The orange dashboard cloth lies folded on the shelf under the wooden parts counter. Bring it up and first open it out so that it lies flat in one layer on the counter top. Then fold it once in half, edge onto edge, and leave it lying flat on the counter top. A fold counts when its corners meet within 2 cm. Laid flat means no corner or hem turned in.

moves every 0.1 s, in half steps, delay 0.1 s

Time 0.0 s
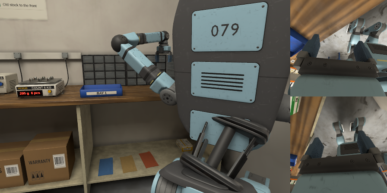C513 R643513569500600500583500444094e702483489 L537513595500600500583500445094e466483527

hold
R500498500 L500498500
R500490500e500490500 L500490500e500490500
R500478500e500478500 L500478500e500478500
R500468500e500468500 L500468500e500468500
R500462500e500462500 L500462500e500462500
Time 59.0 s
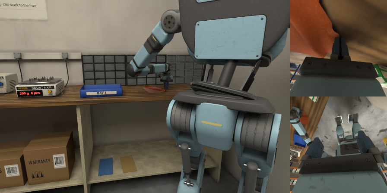C513 R643418569500600500583500445094e702388490 L548571634496600498593504536003e484524559

L500500500
hold
L499498498
L491484491500496500500
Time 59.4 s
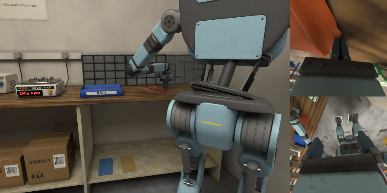C513 R643418569500600500583500445094e702388490 L547570633496600498592504538003e483523558

L480470483502490499500
L468456472501482497500
L455446460501476497500
L449446452502474499500
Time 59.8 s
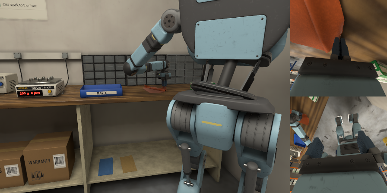C513 R643418569500600500583500445094e702388490 L543564629497600499589503545003e477520555

L445458450500472500500
L444492448499470498500
L444526448501468497500
L445548450500470500500
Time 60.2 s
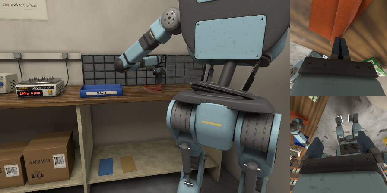C513 R643418569500600500583500445094e702388490 L531556619499600499578501563003e465515544

L449554454500474500500e478510430
L462548465500480500500
L475536477500486500500
L487520488
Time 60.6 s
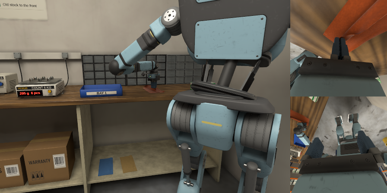C513 R643418569500600500583500444094e702388490 L520566609500600500564500577003e460518529

hold
L500500500
hold
hold
L488508490502494499500
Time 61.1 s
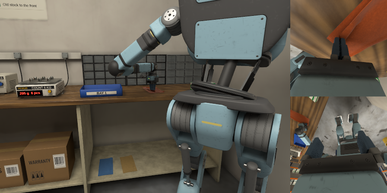C513 R643418569500600500583500445094e702388490 L518569607500600500561501579003e460519526

L477514481502488499500
L480518483
L490518489500498500527
L494514492
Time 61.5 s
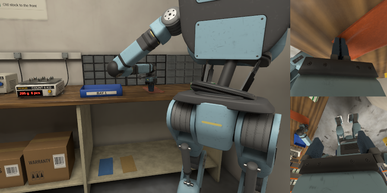C513 R643418569500600500583500444094e702388489 L515571605500600500557499582003e459520521

L494504492
L492500488
L489500483
L487498480
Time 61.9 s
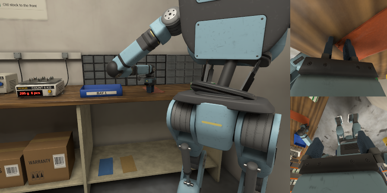C513 R643418569500600500583500445094e702388490 L513573602500600500557500582030e458520519

L486496478
L485490479
L489476483500500500540
L507450496500500500540
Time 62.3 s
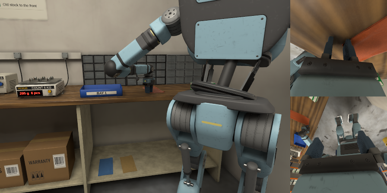C513 R643418569500600500583500444094e702388490 L510572598500600500557500582030e457518513

L526432511498502501540e492484533
L536436522498512501540e495480552
L541448524500524500524e498478557
L547454525500530500500
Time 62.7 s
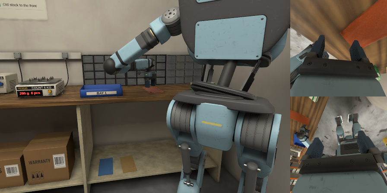C513 R643418569500600500583500445094e702388490 L514559599500600500560500580070e455515519

L550452528500532500500
L551450530500532500500
L550452528500530500500
L540462522500524500500
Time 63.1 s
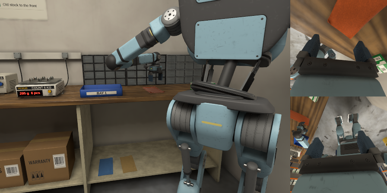C513 R643418569500600500583500445094e702388489 L525548605500600500578500563094e456509534

L528474515499516498500
L515486508499508498500
hold
hold
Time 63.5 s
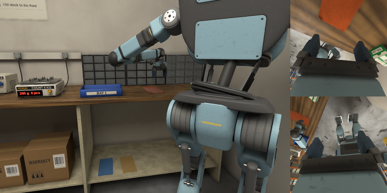C513 R643418569500600500583500445094e702388490 L532542609500600500585500552094e457505543

hold
L491516500500498500460
L482534500500496500460
L471552501500496500460
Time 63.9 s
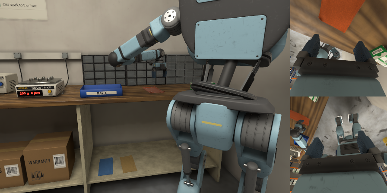C513 R643418569500600500583500445094e702388490 L531545609500600500585500553092e457506542

L462564501502494499460
L460570500502492499460
L462570499500492500460
L467562497500494500471e497508477
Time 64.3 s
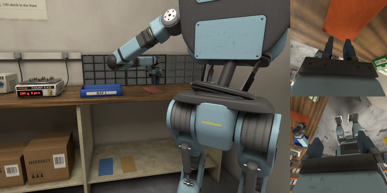C513 R643418569500600500583500444094e702388490 L523559609501600500582499557018e457510535

L472554494500496500500e496506479
L481546489
L489538488
L489522483
